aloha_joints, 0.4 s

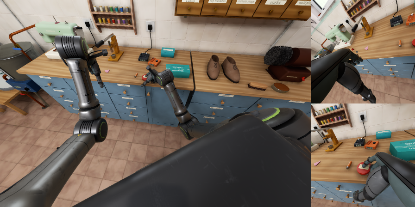R joints 23 11 114 6 -82 68, 710 -231 30, 45 53 -72, 75 -67 -2, 59, tips 18 4 148, 26 111 150, 7 51 88, -12 48 78, -25 47 71. L joints 54 -10 100 -14 -115 12, 702 44 155, 0 0 -100, -100 0 0, 114, tips 18 13 147, 25 -124 148, 5 -124 149, -15 -125 145, -33 -123 122. Torso joints 623. Camera 118 -32 545, 56 -27 -79, -43 -90 0
[0.945, -0.181, 1.742, -0.250, -2.008, 0.208, 1.00, 0.018, 0.013, 0.147, 0.025, -0.124, 0.148, 0.005, -0.124, 0.149, -0.015, -0.125, 0.145, -0.033, -0.123, 0.122, 0.396, 0.189, 1.995, 0.105, -1.431, 1.189, 0.52, 0.018, 0.004, 0.148, 0.026, 0.111, 0.150, 0.007, 0.051, 0.088, -0.012, 0.048, 0.078, -0.025, 0.047, 0.071, 0.623]

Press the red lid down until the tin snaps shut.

[0.950, -0.181, 1.739, -0.249, -2.009, 0.210, 1.00, 0.018, 0.013, 0.147, 0.025, -0.124, 0.148, 0.005, -0.124, 0.149, -0.015, -0.125, 0.145, -0.033, -0.123, 0.122, 0.434, 0.216, 1.983, 0.156, -1.520, 1.229, 0.49, 0.018, 0.004, 0.148, 0.012, 0.103, 0.149, 0.007, 0.051, 0.088, -0.012, 0.049, 0.078, -0.025, 0.047, 0.070, 0.622]
